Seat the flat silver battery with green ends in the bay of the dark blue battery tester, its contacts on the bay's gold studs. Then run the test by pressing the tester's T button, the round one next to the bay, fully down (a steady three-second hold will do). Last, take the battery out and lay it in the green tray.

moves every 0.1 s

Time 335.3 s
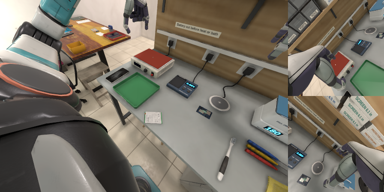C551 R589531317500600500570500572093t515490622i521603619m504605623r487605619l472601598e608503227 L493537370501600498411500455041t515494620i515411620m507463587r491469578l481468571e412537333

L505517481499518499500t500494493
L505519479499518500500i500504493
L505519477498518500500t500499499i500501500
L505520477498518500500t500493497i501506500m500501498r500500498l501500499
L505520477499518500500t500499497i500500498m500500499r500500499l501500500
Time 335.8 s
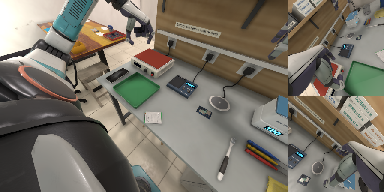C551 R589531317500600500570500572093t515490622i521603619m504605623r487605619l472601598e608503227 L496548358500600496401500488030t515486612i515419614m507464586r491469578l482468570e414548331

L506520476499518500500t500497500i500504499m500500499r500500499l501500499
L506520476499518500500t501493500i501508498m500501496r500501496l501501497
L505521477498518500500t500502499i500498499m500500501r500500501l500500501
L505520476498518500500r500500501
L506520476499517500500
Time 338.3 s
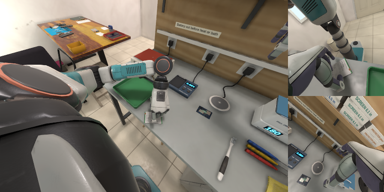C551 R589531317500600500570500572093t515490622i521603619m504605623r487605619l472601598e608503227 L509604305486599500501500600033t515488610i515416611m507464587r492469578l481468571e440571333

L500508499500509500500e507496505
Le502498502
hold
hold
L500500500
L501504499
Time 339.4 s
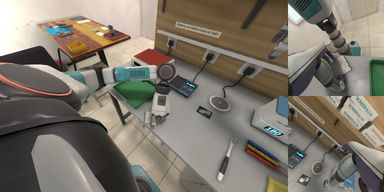C551 R589530317500600500570500572093t515490622i521603619m504605623r487605619l472601598e608503227 L510609304486599501506500600033t515488610i515416611m507464587r492469578l481468571e443572334

L500505500
L500504499
L500502499
hold
hold
L499501500t501496497i501503495
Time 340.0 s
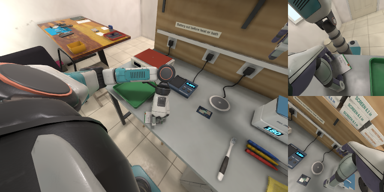C551 R589530316500600500570500572093t515490622i521603619m504605623r487605619l472601598e608503227 L510611304486599501506500600033t515488610i515417611m507464587r492469578l481468571e443573333

Lt500496500i500504500m500500499r500500499l501500500
Lt500492499i500508499m500501496r500501497l501500497
L500500500t500496500i500505501m500502496r500501496l502501497
Lt500495499m500502496r500501496l501501497
Li500505499m500501496r500501496l501500497
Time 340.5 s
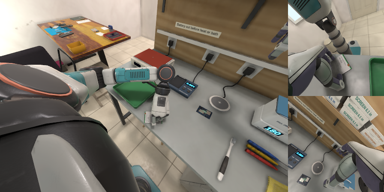C551 R589530317500600500570500572093t515490622i521603619m504605623r487605619l472601598e608503227 L510611304486599501506500600028t515486609i516420610m507466582r492470574l482469566e443573334

Lt500494499i500506499m500501496r500501496l501500497
Lt500493499i501507499m500501496r500501496l501500497
Lt500492499i501508499m500501496r500501496l501500497
hold
Lt500490498i501510498m500501496r500500496l501500497
L500500500
L500498500t500489498i501512498m500500496r500500496l501500497
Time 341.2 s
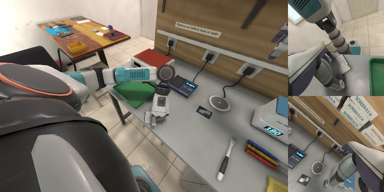C551 R589530317500600500570500572093t515490622i521603619m504605623r487605619l472601598e608503227 L510611304486599501506500600027t515486609i516420609m507467575r492471568l483469561e443573334

L500495500
L500492499t501488498m500500497r500500496l501500498
L499492499500497500500
L500492500500492500500
L500492501500487500500
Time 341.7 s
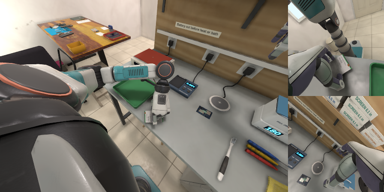C551 R589530317500600500570500572093t515490622i521603619m504605623r487605619l472601598e608503227 L510608304486599500500500600027t516486610i515419610m507467571r493471564l483469558e441571334

L500492501500484500500
L500492501500482500500
L501492501500481500500
L501492502500481500500
L501491503500481500500
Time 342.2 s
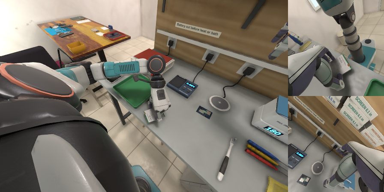C551 R589530317500600500570500572093t515490622i521603619m504605623r487605619l472601598e608503227 L510603305486599495464499593027t516486610i515419610m507467571r493471564l483469557e433567334

L502491504500481500500
L503491504500482499500
L504491505500482500500
L504490507500481500500
L505491509500481500500
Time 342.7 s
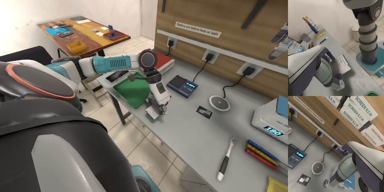C551 R589530317500600500570500572093t515490622i521603619m504605623r487605619l472601598e608503227 L512598308489599491433499574027t516486610i515419610m507467571r493471564l483469557e425561333

L506492509500482500500
L508492510500482499500
L508492511500481499500
L508493511500481500500
L508495512500481500500
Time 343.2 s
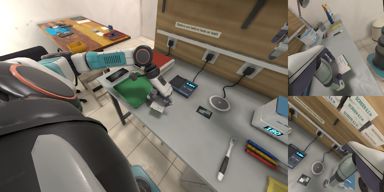C551 R589530317500600500570500572093t515490622i521603619m504605623r487605619l472601598e608503227 L517594314493599487411499547027t516486610i515419610m507467571r493471564l483469557e420556332

L509495513500482500500
L509495513500482500500
L510496513500481500500
R499499499 L509497512500481499500
L509497512501481499500
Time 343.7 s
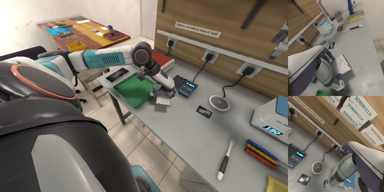C551 R589530317500600500570500572093t515490622i521603619m504605623r487605619l472601598e608503227 L522593321498599485401500513027t516486610i515419610m507467571r493471564l483469557e419555332

R500500501 L509498514501481500500
R500500500 L510498514500482500500
L510498513500482500500
R500499500 L509499513500481500500
L509499513500481500500t499489498i502513497m500500499l501500500
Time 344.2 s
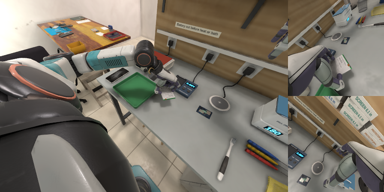C551 R589530317500600500570500572093t515490622i521603619m504605623r487605619l472601598e608503227 L528592329503599485403499477027t516486610i515419610m507467571r493471564l483469557e421557332

R500500499 L510499512500481500500
L510500512500481500500
L509499513501482500500
L509499513501482500500
L510499512500481500500
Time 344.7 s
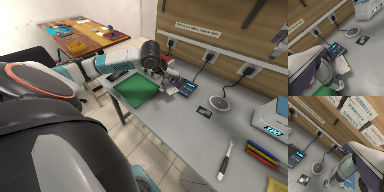C551 R589530317500600500570500572093t515490622i521603619m504605623r487605619l472601598e608503227 L533592336507599487417499445027t514486610i516420610m507467570r493471564l483469557e428564333

L510500513500481500500
R500499500 L509500513500481500500
L509500512501481500500t502488498
L510499512501482500500
L510499513500482501500
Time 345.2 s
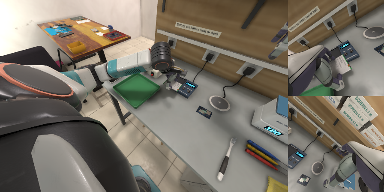C551 R589530317500600500570500572093t515490622i521603619m504605623r487605619l472601598e608503227 L539592343511599491441499419027t515486610i516420610m507467570r493471564l483469557e439571333

L510499513500481501500
L510499513500481500500
L509499512501482500500
L509500512501482500500
L510500513500481500500e526503500
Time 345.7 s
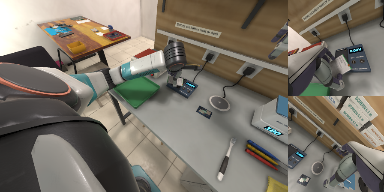C551 R589530317500600500570500572093t515490622i521603619m504605623r487605619l472601598e608503227 L545592351514599495473499404027t516486610i516420610m507467570r493471564l483469557e453576333

L510501512500481500500e526502500
L509501512501481500500
L508501511500481500500
L508502510500482500500
L508502509500482500500
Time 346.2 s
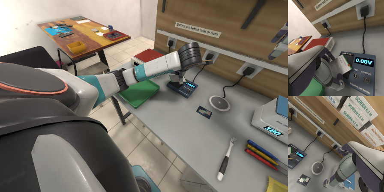C551 R589531317500600500570500572093t515490622i521603619m504605623r487605619l472601598e608503227 L550594357514599500509499400027t516486610i516420610m507467570r493471564l483469557e467578332

L507503509500481501500e524499498
L508503508500482500500e517480512
L507504507501482500500e510463522
L503505507500481500500e510458522
L503505505500481500500e513463516
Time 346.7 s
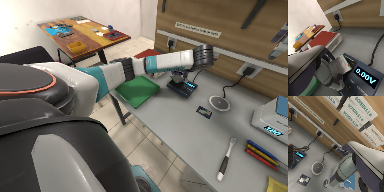C551 R589531317500600500570500572093t515490622i521603619m504605623r487605619l472601598e608503227 L553596362513599505543499410027t516486610i516420610m507467570r493471564l483469557e476566339

L503506503500481500500e515468511
L502506502500481500500t500489497e516472508
L501505501500481500500e516476505
L500505501499485500500e514484502
L500506500499490500500e508495499
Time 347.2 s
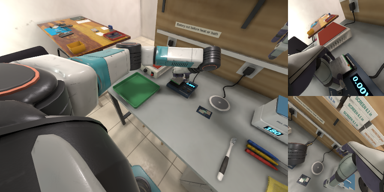C551 R589530317500600500570500572093t515490622i521603619m504605623r487605619l472601598e608503227 L553600363510599509570499428027t516486610i516420610m507467570r493471564l483469557e484552342

L500506499500495500500e504501498
hold
hold
hold
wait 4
L500502501
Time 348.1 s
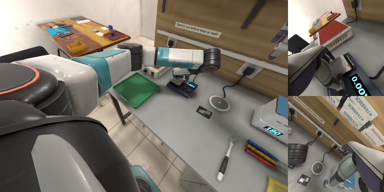C551 R589531317500600500570500572093t515490622i521603619m504605623r487605619l472601598e608503227 L554601363510599509571499430027t516486610i516420610m507467570r493471564l483469557e486552342

L500505502
L500506501501500499500
L500505500
L499504499500500500500
L500505500
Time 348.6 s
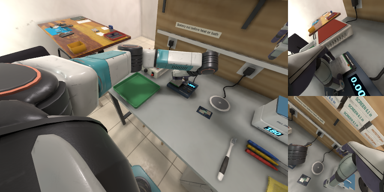C551 R589530317500600500570500572093t515490622i521603619m504605623r487605619l472601598e609503227 L554604363511599510572499430027t516486610i516420610m507467570r493471564l483469557e486554341

L501503500
L501500499
hold
L500500500
Lt500491499i501510498
L499500500t500497500i500503500l501500500
Lt500500501i500500501r500500499l500500499
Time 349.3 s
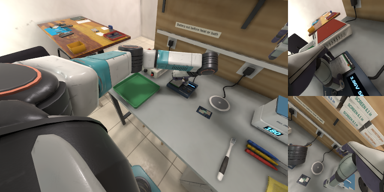C551 R589531317500600500570500572093t515490622i521603619m504605623r487605619l472601598e608503227 L554605363510599510571499430027t515486610i515420610m507467570r493471564l483469557e486554341

Lt500501501i500499501r500500501l500500501
Li500499501r500500501l500500501
Lt500501501r499500500
Li500499501r500500499
L499500500
L499497500l501500500
L500494499t500501501i500498501
L502489495499500499500t500501500m500500502r500500501l500500501e501490503
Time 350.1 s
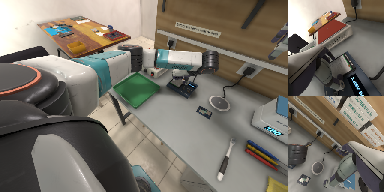C551 R589531317500600500570500572093t515490622i521603619m504605623r487605619l472601598e608503227 L554603363510599509572499430029t516487611i516418612m507467570r493471564l483470557e485553341

L505488490498500498500m500499508r499500505l500499505e502484504
L508490483497500497500m500498509r499499509l500500505e506483503
L511494477497500497500t499501500i499499500m500498509l500499509e510484501
L513497472497500498500m500497508l500499505e514484499
L514498469497500498500m500498507r499498505l500498507e516485498
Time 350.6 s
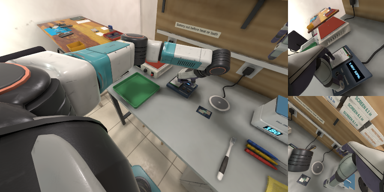C551 R589531317500600500570500572093t515490622i521603619m504605623r487605619l472601598e608503227 L560600351515599505571492430032t515488611i515417612m507465583r492470574l482469566e490545343

L514500472497500497500r499499503l500500504e513492497
L512503477497500497500r500499503l500499504
L507506484497500498500m499500501
L504509489497500498500
L502508495m500500501
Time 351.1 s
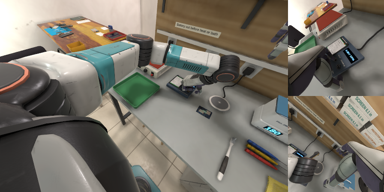C551 R589531317500600500570500572093t515490622i521603619m504605623r487605619l472601598e608503227 L565603341519598500571486431033t515488611i515417612m506464586r492469578l482468570e494545341

L501506499
L500503499
hold
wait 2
L500501500i500499499
L500502500
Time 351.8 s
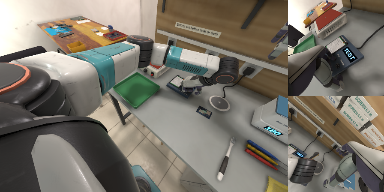C551 R589531317500600500570500572093t515490622i521603619m504605623r487605619l472601598e608503227 L565604341519598500571486431033t515488611i515417611m506464587r492469578l482468570e495546340

L500503500
hold
L499503499i501499501
hold
L500503500
hold
Li500499502
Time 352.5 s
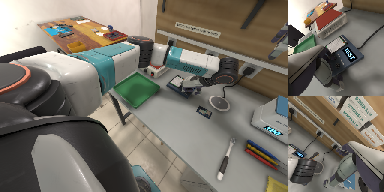C551 R589530317500600500570500572093t515490622i521603619m504605623r487605619l472601598e608503227 L565604342519598501571486431032t515488611i515417611m506464587r492469578l482468570e495546340

L500504500
hold
L500504500
L500503500
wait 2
Li500498501
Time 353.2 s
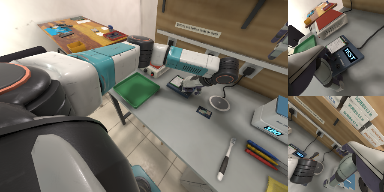C551 R589531317500600500570500572093t515490622i521603619m504605623r487605619l472601598e608503227 L565604341519598501571487431032t515488611i515418612m506464587r492469578l482468570e495546340

Li499497501
Li499496501
L501504499
Li499496501
hold
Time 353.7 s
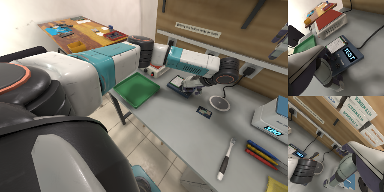C551 R589530317500600500570500572093t515490622i521603619m504605623r487605619l472601598e608503227 L565604341519598501571487431033t515488611i515417612m506464587r492469578l482468570e495546340

hold
Li500497501
L499504500
hold
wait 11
L500498500500500500500t500500499i500499499
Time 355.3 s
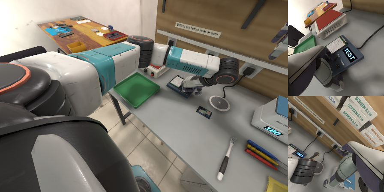C551 R589530317500600500570500572093t515490622i521603619m504605623r487605619l472601598e608503227 L565604341519598501571487431033t515488611i515417612m506464587r492469578l482468570e495546340

L499495501
L498491503500500500500
L495487506501500501500i500501500e498487504
L493488513502500502500i500501500e496481505
L490493521502500502500e491485506
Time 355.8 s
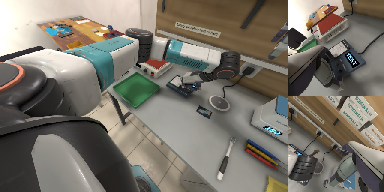C551 R589531317500600500570500572093t515490622i521603619m504605623r487605619l472601598e608503227 L562599346517599503571490431033t515488610i515416611m506464587r492469578l482468570e494541341

R499500500 L486497525502500502500e488492506
L485499526502500502500e486495506
L487500525502500502500
L488501522502500503500
R500499499 L490502518502500503500
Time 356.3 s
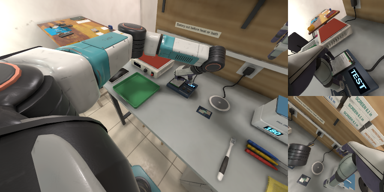C551 R589530317500600500570500572093t515490622i521603619m504605623r487605619l472601598e608503227 L555599359512599506572496430032t515488610i515417611m506464587r492469578l482468570e488538344

L493503514502500502500
L495504508502500501500
L497505504502500501500
L499504501
hold
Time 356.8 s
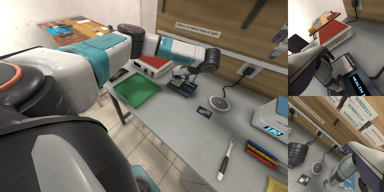C551 R589530317500600500570500572093t515490622i521603619m504605623r487605619l472601598e608503227 L553601363510599509572499430032t515488610i515417611m506464587r492469578l482468570e487539344

hold
hold
L500503500
L501507501
L500508501501500500500
L500507500
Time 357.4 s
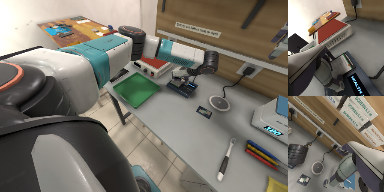C551 R589530317500600500570500572093t515490622i521603619m504605623r487605619l472601598e608503227 L554604363510599509572499430032t515488610i515417611m506464587r492469578l482468570e487540344

L500505500
L500503500
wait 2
Lt501496497i501504495
Lt501496500i501505500m500500499r500500499
Lt501491499i501510499m500501496r500501496l501501497
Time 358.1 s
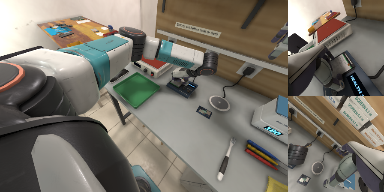C551 R589530317500600500570500572093t515490622i521603619m504605623r487605619l472601598e608503227 L554605363510599510572499430029t515486608i515419608m506464587r492469578l482468570e487541344

Lt501488498i502513498m500502496l501501496
Lm500502496r500501496l502501496
Lm500502496r500501496l502501496
Lm500502496r500501496l501500496
R500500500 L499502500m500501496r500501496l501501496
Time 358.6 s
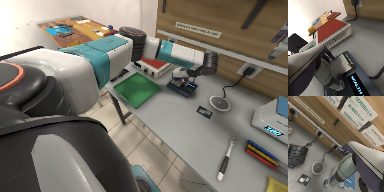C551 R589530317500600500570500572093t515490622i521603619m504605623r487605619l472601598e608503227 L554605363510599510572499430028t516486609i516419609m506467581r492470573l484469564e488541344

L500502500m500501496r500501496l501501496
Lm500501496r500501496l501500496
Lm500501496r500501496
L500500499m500501496r500501496
L500498500r500500496l500500499
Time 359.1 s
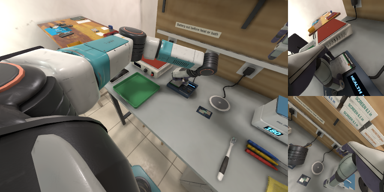C551 R589531317500600500570500572093t515490622i521603619m504605623r487605619l472601598e608503227 L554605363510599510572500430027t515486609i516419609m507468574r492472567l484469558e488541344

R500499500 L500496500m500500497
L499493500
L499489500
L499486500m500499498r499499497
L495482499e495489503
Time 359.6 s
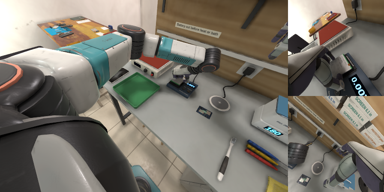C551 R589530317500600500570500572093t515490622i521603619m504605623r487605619l472601598e608503227 L553600363510599510572499430027t515486609i516419609m507468570r492472565l483469557e487539344

L489478498e489486505
L479477496
L469480495e470485508
L460484494e462480508
L454490492e457487506
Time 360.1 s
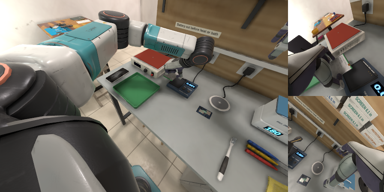C551 R589530317500600500570500572093t515490622i521603619m504605623r487605619l472601598e608503227 L538590361511599510572499430027t515486609i516419609m507468569r492471565l483469557e474531348

L451495492e455496503
L450498492e452497501
L450500492
L451502492
L453505492
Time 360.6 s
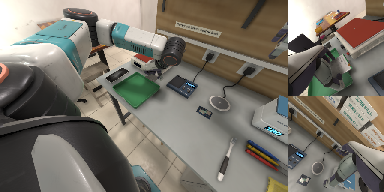C551 R589530317500600500570500572093t515490622i521603619m504605623r487605619l472601598e608503227 L511590356511599510572499430027t515486609i516419609m507468569r492471565l483469557e447529347

L455510492
L463515493
R500500500 L475519496
R500500501 L484520498
R500500500 L492517499
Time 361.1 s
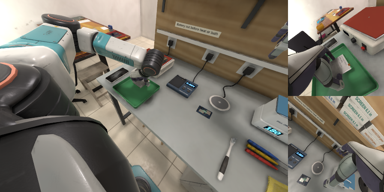C551 R589530317500600500570500572093t515490622i521603619m504605623r487605619l472601598e608503227 L496599354510599510572499430027t515486609i516419609m507468569r492471565l483469557e431532343

L497512500
L500505500
hold
L500499499
hold
L500503499
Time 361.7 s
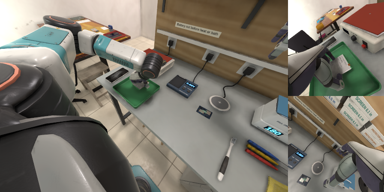C551 R589530317500600500570500572093t515490622i521603619m504605623r487605619l472601598e608503227 L495601354510599510572499430027t515486609i516419609m507468569r492471565l483469557e431534343

L500509499e503500501
L500515500e504503501
L500518500e504505501
L499513499e503503501
L500500499
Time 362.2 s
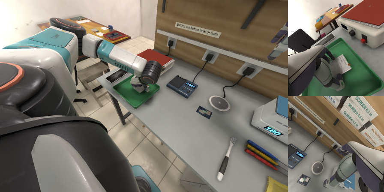C551 R589531317500600500570500572093t515490622i521603619m504605623r487605619l472601598e608503227 L495609354510599510572499430027t515486609i516419609m507468569r492471565l483469557e433535344

hold
L500501500
L499506500
L499505500
L499503499
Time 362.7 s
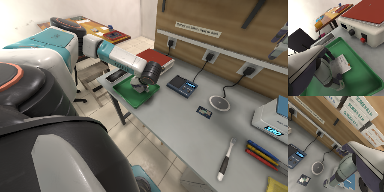C551 R589531317500600500570500572093t515490622i521603619m504605623r487605619l472601598e608503227 L495610354510599510572499430027t515486609i516419609m507468570r492471565l483469557e433536343

R499499499
L500500500
L501500500
hold
R500499499 Lt500494499i500506499r500500499l500499500
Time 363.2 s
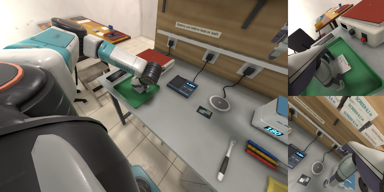C551 R589530317500600500570500572093t515490622i521603619m504605623r487605619l472601598e608503227 L496610354510599510572500430027t516486609i516419609m507468570r492471565l483469557e434536344

Lt500501500i500501500r500500499l500500499
Lt500501501i500499501r499500500l500500501
Lt500501502i500499502r500500501l500500501
Lt500502503i500498503r500500501
L499501500t500501502r500500499
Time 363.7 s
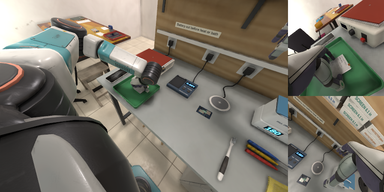C551 R589530317500600500570500572093t515490622i521603619m504605623r487605619l472601598e608503227 L496610354510599510572500430029t515487611i516419611m507468569r492471566l483469557e434536344

Li500498502r500500499
Li500497502
R500500501
Li500496502
hold
L500501500i500495502
L500499500i500495501
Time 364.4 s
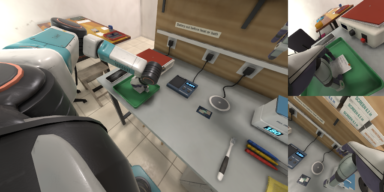C551 R589530317500600500570500572093t515490622i521603619m504605623r487605619l472601598e608503227 L496609354510599510572500430030t515488612i516418613m507468570r492471565l483469557e434536344

L499496500i500495501
L499491500
L500484500i500500499m500500504r500500502l500500503
L500477499t500501500i500502499m500499510r500499505l500500505
L500471500i499502499m500499511r500499506l500500509
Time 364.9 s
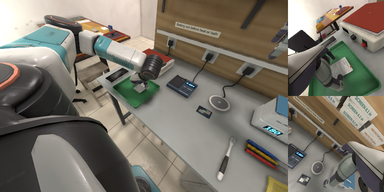C551 R589530317500600500570500572093t515490622i521603619m504605623r487605619l472601598e608503227 L496603354510599510572499430031t516488612i516415613m507468574r492471568l482469559e432534343

L501466502m500498510
R500500500 L503464504m500497508r500499503l500499507
L505466506r499499503l500498506
L507472507r499499503e503487502
L507478507r499499503e505490502
